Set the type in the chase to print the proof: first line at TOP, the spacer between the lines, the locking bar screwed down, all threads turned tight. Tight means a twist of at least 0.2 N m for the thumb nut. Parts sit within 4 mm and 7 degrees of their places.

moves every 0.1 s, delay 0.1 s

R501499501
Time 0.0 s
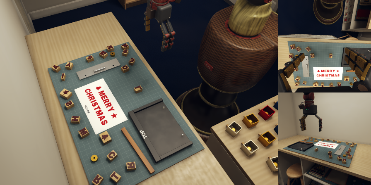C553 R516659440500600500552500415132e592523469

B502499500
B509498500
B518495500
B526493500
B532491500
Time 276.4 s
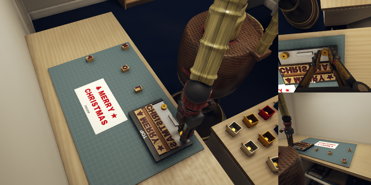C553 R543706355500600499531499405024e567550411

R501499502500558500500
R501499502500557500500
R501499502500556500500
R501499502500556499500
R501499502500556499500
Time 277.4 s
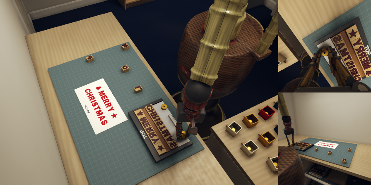C553 R543706355500600499400500506024e567550410

hold
hold
hold
hold
hold
hold
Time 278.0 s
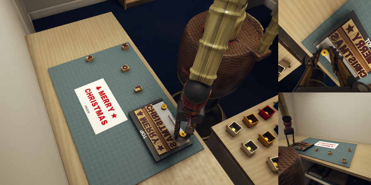C553 R543706355500600499401501517034e567551410

R500498501500489501500
R500498501500476501500
R501498501500461500500
R501498501500450500500
R500498501500445500500
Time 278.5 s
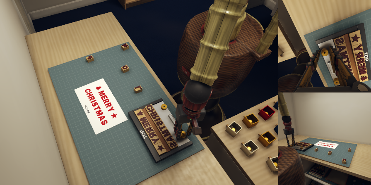C553 R543706355500600499401500484034e567551410

R500498502500444500500
R500498502500444500500
R500498501500443500500
R501498501500443500500
R501498501500444500500
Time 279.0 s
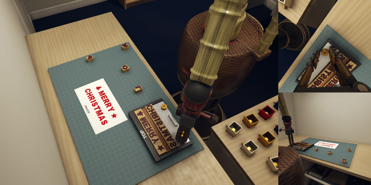C553 R543706355500600499471499404034e567551410

R500498501500444500500
R500498501500444500500
R500499502500444500500
R500499502500444500500
R500498501499444500500
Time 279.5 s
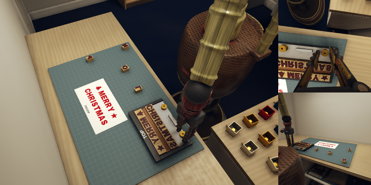C553 R543706355500600500567500426034e567551410

R500498501499443500500
R501498501500443500500
R501498501500444500500
R500498501500444500500
R500499502500444501500
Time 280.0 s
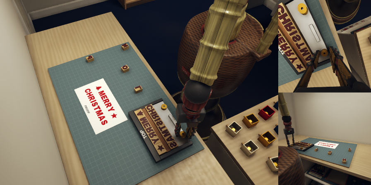C553 R543706355500600499598500519034e567551410

R500499501500444501500
R501498501500444500500
R500498501499443500500
R500498501499443500500
R500498502500444500500
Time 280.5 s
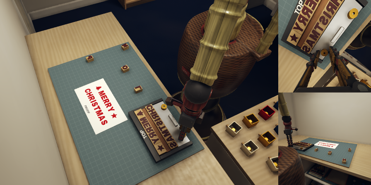C553 R543706355500600499534501594034e567551410

R500498501500444500500
R501498501500444500500
R501498501500446500500
R501498501499455500500
R500499501499467500486
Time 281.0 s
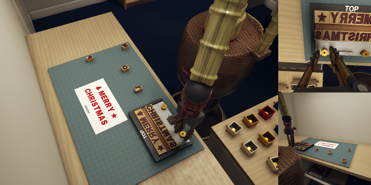C553 R543706355500600500447500585034e567551410

R500498502500482500500
hold
R500498501
hold
hold
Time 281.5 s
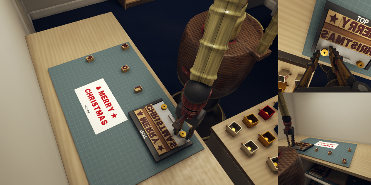C553 R543706355500600500423501564030e567551410

hold
hold
hold
R500498502500500501495
hold
hold
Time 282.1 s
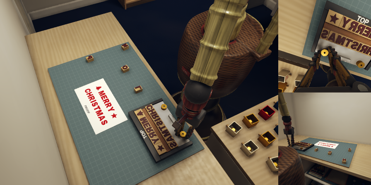C553 R543706355500600499424500564024e567551410

R500498502500500500500
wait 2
R500498502500511500500
R500498502500525500500
R500498502500539500500
R500498502500550500500
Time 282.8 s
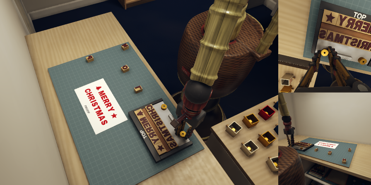C553 R543706355500600499435500576024e567551410

R500498502500556500500
R500498502500557500500
R500498503500557500500
R500498503500557500500
R500498503500557500500
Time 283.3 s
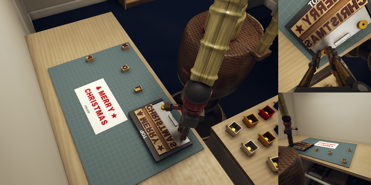C553 R543706355500600499525501597024e567551410

R500498503500557500500
R500498503500557499500
R501499503501557499500
R501499503501557499500
R501498503501557500500
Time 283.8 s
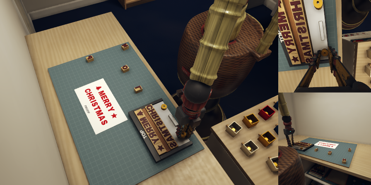C553 R543706355500600499596500529024e567551410

R501499503500557500500
R501499502500557500500
R501499502500558499500
R501499502500557499500
R501499502500557499500
